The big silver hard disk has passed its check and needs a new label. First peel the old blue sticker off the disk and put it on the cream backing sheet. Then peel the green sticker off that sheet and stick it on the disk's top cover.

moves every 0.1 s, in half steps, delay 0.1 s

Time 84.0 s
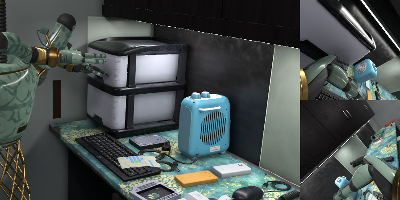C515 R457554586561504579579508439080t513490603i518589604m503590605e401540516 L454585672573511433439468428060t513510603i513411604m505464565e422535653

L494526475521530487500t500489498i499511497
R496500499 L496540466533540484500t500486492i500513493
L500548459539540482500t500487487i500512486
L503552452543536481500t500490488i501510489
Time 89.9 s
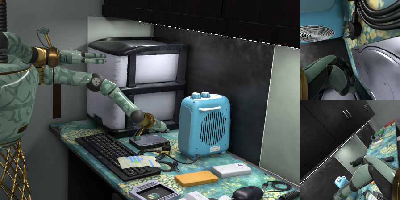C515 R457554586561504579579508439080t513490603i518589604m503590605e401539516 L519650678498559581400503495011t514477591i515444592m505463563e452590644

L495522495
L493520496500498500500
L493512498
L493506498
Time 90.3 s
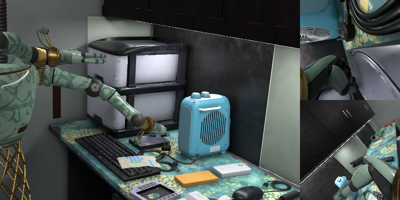C515 R457554586561504579579508439080t513490603i518589604m503590605e401539516 L519654678497559581400503494011t513477590i515444592m505463563e451596642

Lt501500500
L494502499i500501499
Lt502501500
hold
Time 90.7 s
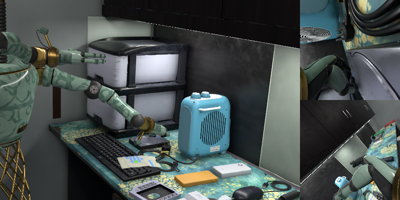C515 R457554586561503579579507439080t513490603i518589604m503590605e401539516 L519654678497559581400504494011t513477590i515444592m505463563e450597642

L494504499
Lt502497501i500504500
Lt502496501
hold
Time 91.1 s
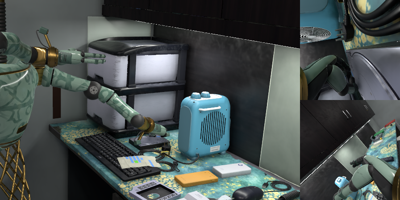C515 R456554586561503579579508439080t513490603i518589604m503590605e401539516 L519654678497559581400504494009t513476590i515446591m505463563e450598641

Li501505500
Lt502497500
Li501505500
Lt501501499i500501499
Lt502499499i501503498m500500498
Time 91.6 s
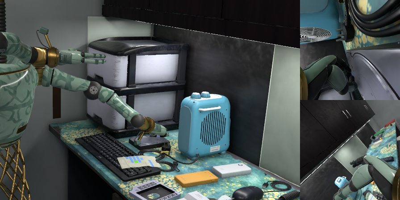C515 R457554586561503579579508439080t513490603i518589604m503590605e401539516 L519654678497559581400504494004t513473590i515448592m505463563e450598641

L492506500t502497498i501505497m500500497
Li501506497
Lt501496498i501507497m500500497
Lt501496499m500500497
hold
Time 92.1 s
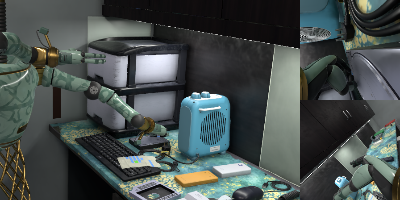C515 R457554586561503579579508439080t513490603i518589604m503590605e401539516 L519654678497559581400504494003t514472589i515448591m505463560e450598641

Lm500500497
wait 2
Lt502494497i502510496m500500498
Lt502493497m500500498
Lm500500498
Li502511495m500499498
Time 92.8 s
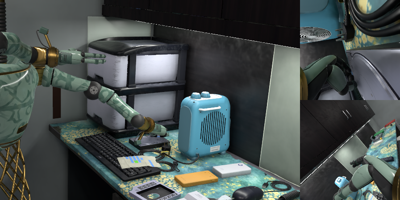C515 R457554586561503579579508439080t513490603i518589604m503590605e401539516 L519654678497559581400504494003t514471589i515449591m505463553e450598641

hold
hold
Lt502490496i502512494
Lt502490495i502513493
hold
Lt502490495
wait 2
L492504500
hold
L492502500
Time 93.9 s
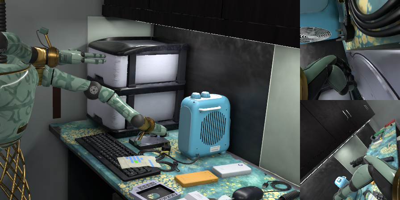C515 R457554586561503579579508439080t513490603i518589604m503590605e401539516 L519654678497559581400504494003t514471590i515449592m505462553e450598641

hold
L492500500
hold
L492498500
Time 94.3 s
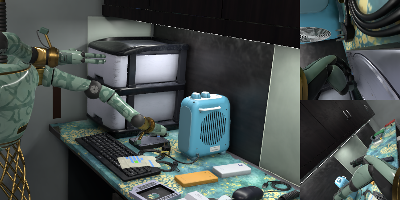C515 R457554586561504579579508439080t513490603i518589604m503590605e401539516 L519654678497559581400504494004t514471590i515449592m505462553e451597642

hold
L492496500
hold
Lt502491496i502511494
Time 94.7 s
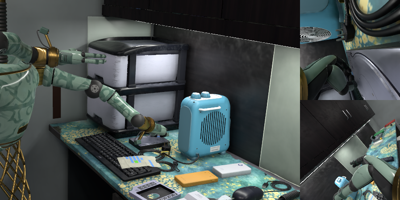C515 R457554586561504579579508439080t513490603i518589604m503590605e401539516 L519654678497559581400503494004t514472590i515449592m505462553e451596642

L491494498t501495498i501508497
Lt501496498i501507497
L493494498
hold
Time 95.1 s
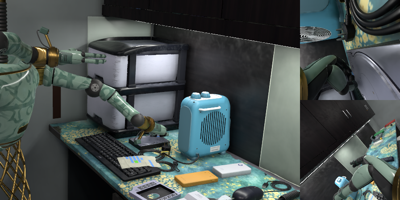C515 R457554586561504579579508439080t513490603i518589604m503590605e401539516 L519654678497559581400503494004t515472590i515450592m505462553e451595642

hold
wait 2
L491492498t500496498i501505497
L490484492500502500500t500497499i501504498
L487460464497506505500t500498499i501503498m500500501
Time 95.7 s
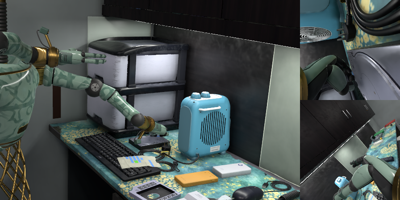C515 R457554586561504579579508439080t513490603i518589604m503590605e401539516 L519653678497559581400503494004t515473590i515450592m505462553e451592643

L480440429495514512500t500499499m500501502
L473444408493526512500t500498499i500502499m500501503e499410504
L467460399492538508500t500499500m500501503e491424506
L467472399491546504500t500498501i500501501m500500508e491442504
